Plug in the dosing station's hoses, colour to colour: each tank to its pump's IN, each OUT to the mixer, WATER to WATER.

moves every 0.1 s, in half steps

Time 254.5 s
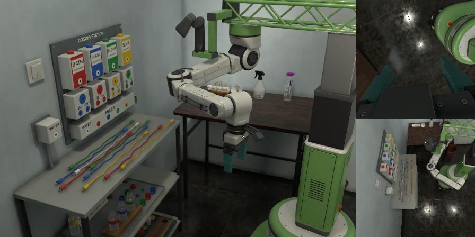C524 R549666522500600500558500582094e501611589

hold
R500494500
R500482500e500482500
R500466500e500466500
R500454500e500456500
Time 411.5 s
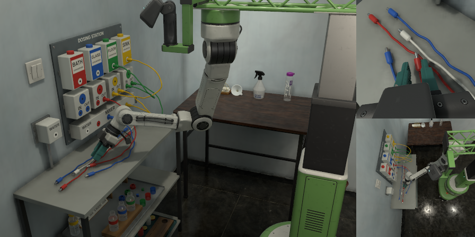C524 R404698593442575467451501587023e523660614

R470512491500492503500
R476520493
R491524499
R501522498
R501516498
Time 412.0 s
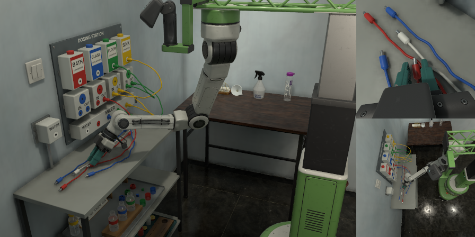C524 R400703592442574465448500586023e519658616

R503508495
R506502492
R505498493
R503500500
R504504501
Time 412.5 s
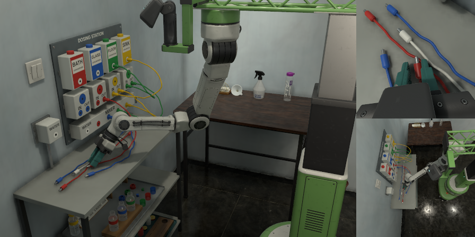C524 R401704591442574465448500586023e520659615

R506508502
hold
R502502501
R502502501500500500477
hold
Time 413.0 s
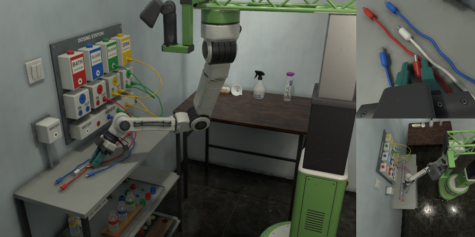C524 R401705591442574465448500586023e521660614

hold
R500500500
hold
hold
hold
R500486500
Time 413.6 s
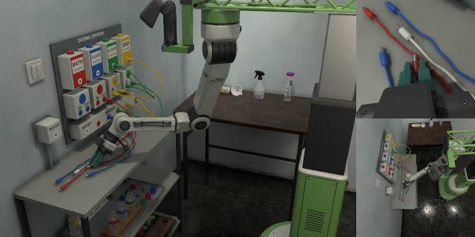C524 R401705591442574465448500586014e521660614

R502464501
R504440515500506500500
R510424534500516500500e514500508
R517418556500526500500
R521422571500532500500
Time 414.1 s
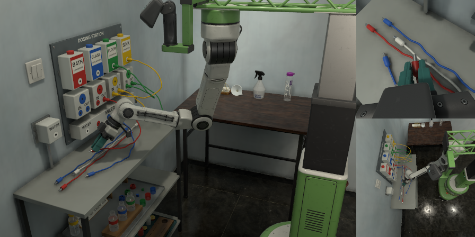C524 R403690598439574472458500591014e524660615

R523428578500536500500
R525432582501536498500
R526438585500536500500
R526442587500536500500
R527448590500538500500e506496516
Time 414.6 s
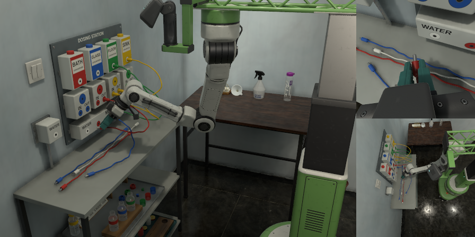C524 R411671622433574495493500600014e527661613

R524456593500538500500
R521468591500536500500
R517484583500536500500
R510516566501536498500
R499550546501536498500
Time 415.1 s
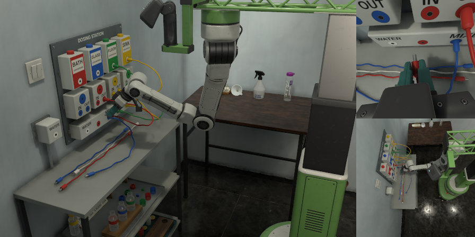C524 R415668644436574518527500596014e527660616

R484566530500530500500
R467564523502520501500e486496500
R462550519502510501500
R468532514
R481516506
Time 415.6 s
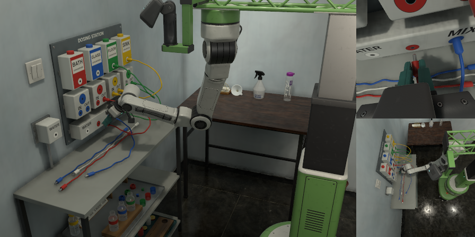C524 R407681649438574526539500592014e524660616

R492504501500500500500
hold
hold
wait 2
R493500503500500497500
R487500505498498496500
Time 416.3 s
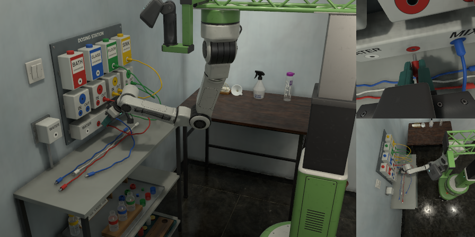C524 R406682649439575526539500592014e522659617

R485500507498498496500
R487500505
R487498505
R484498506
R480498510
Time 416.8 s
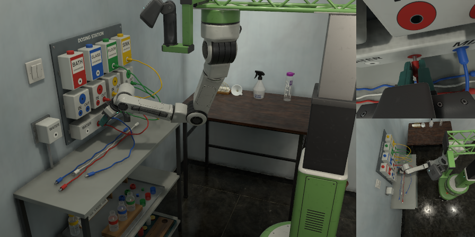C524 R403682651440576525539500592014e519656621

R475498511502500504500
R474498513503500507500
R470498515
R467496516503500510500
R472496515
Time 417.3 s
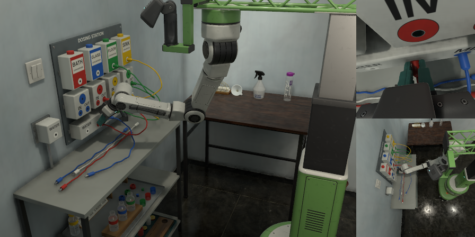C524 R401682652441577525539500592014e517654623

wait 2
R471496514
R474496513
R477496511
R484498508504500508500
R492498504504500505500
R500498500502498504500e508502503
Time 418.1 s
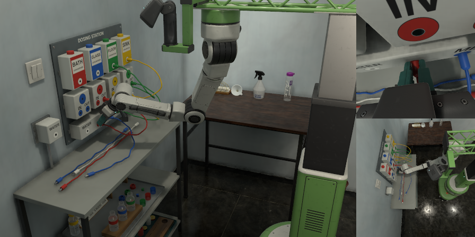C524 R401682652440576525539500592014e517655622

R503498500500498503500e508502503
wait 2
R501498498500500500510
R503498500500500500509
R503498500
hold
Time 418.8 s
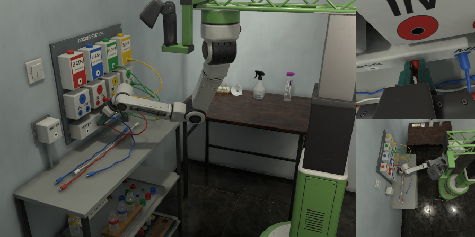C524 R401682652439575525539500592014e518655623

hold
hold
hold
hold
R504496498
R516484492502500501500
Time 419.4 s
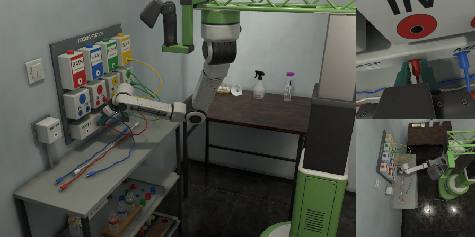C524 R401681652439575525539500592023e518655623

R529468484503498502500
R533456467503486502500
R531450453502474501500
R522456445500466500500
R512462445498462499500e514494518
